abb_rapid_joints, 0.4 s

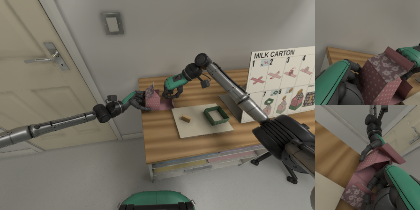R joints 59 28 -43 77 85 -82 -63, 549 -80 41, 5 7 -100, -7 100 7, 0, tips 18 38 106, 19 50 108, 7 45 62, -10 42 56, -22 42 51. L joints 65 51 -89 98 61 8 72, 538 26 30, 2 -92 -40, -99 5 -16, 45, tips 15 -7 124, 15 -91 126, 7 -43 70, -10 -41 62, -21 -40 56. Torso joints 240. Base. Head -2 41. Camera 140 -2 450, 67 -2 -74, -3 -100 0
T_ROB_R: MoveAbsJ [58.6,27.6,-42.6,77.4,84.8,-82.5,-62.8], vmax, fine, tool0;
T_ROB_R: g_MoveTo 0.0;
T_ROB_R: Set_thumb [17.6,37.5,105.6];
T_ROB_R: Set_index [19.2,50.3,108.2];
T_ROB_R: Set_middle [6.6,44.7,62.4];
T_ROB_R: Set_ring [-10.1,42.1,56.1];
T_ROB_R: Set_little [-22.0,42.0,50.6];
T_ROB_L: MoveAbsJ [64.7,51.4,-88.8,97.6,60.6,7.8,72.4], vmax, fine, tool0;
T_ROB_L: g_MoveTo 44.9;
T_ROB_L: Set_thumb [15.3,-7.1,123.7];
T_ROB_L: Set_index [15.3,-90.6,126.1];
T_ROB_L: Set_middle [6.6,-43.4,69.8];
T_ROB_L: Set_ring [-10.2,-40.7,61.7];
T_ROB_L: Set_little [-21.3,-40.0,55.8];
Set_torso [239.8];
Set_base [0.0,0.0,0.0];
Set_head [-1.7,40.6];

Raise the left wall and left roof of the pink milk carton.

T_ROB_R: MoveAbsJ [57.8,28.5,-40.4,77.9,87.4,-82.6,-63.8], vmax, fine, tool0;
T_ROB_R: Set_thumb [18.9,46.2,101.1];
T_ROB_R: Set_index [21.2,42.3,101.2];
T_ROB_R: Set_middle [6.6,44.7,62.3];
T_ROB_R: Set_ring [-10.1,43.1,56.1];
T_ROB_R: Set_little [-21.7,42.0,50.5];
T_ROB_L: MoveAbsJ [64.6,51.3,-88.7,97.5,60.6,7.8,72.4], vmax, fine, tool0;
T_ROB_L: g_MoveTo 43.6;
T_ROB_L: Set_thumb [15.3,-8.2,123.8];
T_ROB_L: Set_index [15.4,-90.5,126.3];
T_ROB_L: Set_middle [6.6,-43.4,70.6];
T_ROB_L: Set_ring [-10.3,-40.7,61.5];
T_ROB_L: Set_little [-21.5,-40.2,55.8];
Set_base [0.1,0.0,0.0];
Set_head [-1.9,40.6];
